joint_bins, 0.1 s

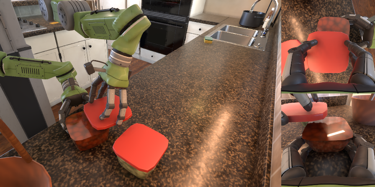R joints -45 -24 75 29 84 77 -20, 576 -21 938, 88 -36 -31, -38 -92 0, 108, tips 18 -63 148, 18 61 147, -18 53 147, -18 -55 147. L joints -10 51 27 24 72 -133 44, 649 5 1022, -14 -35 -93, -93 36 1, 69, tips 18 50 147, 18 -35 147, -18 -69 146, -18 70 146. Torso joints 747. Camera 949 -251 1354, -45 68 -58, 81 58 5

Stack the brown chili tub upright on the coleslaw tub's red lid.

128 128 128 128 128 128 128 189 128 128 128 128 128 128 128 128 128 128 128 128 126 126 127 130 125 132 127 141 128 128 128 128 128 128 128 128 128 128 128 128 128
